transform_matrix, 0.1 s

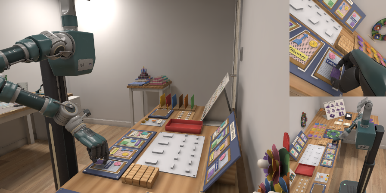R 340 -302 23, 9 0 -100, 100 -4 9, 15, tips 15 26 124, 16 67 125, 7 45 62, -10 43 56, -22 41 51. Base. Camera 740 -919 420, -31 93 -21, 95 31 -4
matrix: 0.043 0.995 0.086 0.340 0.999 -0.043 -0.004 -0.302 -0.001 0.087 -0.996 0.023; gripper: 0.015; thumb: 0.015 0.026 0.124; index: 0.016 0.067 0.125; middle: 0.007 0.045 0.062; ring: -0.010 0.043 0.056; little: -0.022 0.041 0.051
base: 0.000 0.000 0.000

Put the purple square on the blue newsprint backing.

matrix: 0.040 0.995 0.087 0.339 0.999 -0.040 -0.003 -0.302 0.000 0.087 -0.996 0.018; gripper: 0.000; thumb: 0.015 0.033 0.122; index: 0.016 0.060 0.123; ring: -0.010 0.043 0.055; little: -0.021 0.041 0.052
